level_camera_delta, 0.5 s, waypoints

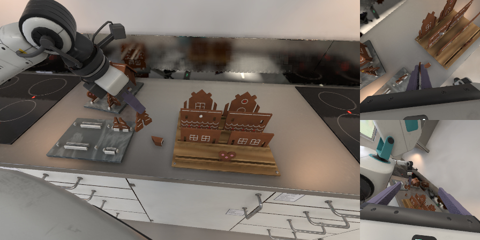R 286 41 -36, -68 7 73, 67 -35 66, 128. L -126 292 350, 29 90 33, 76 0 -66, 7. Base. Head 25 44. Camera 454, 0 70 71, 100 0 0

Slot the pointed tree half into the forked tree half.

R500500500 L394479549500430500501 B500500500 E500500
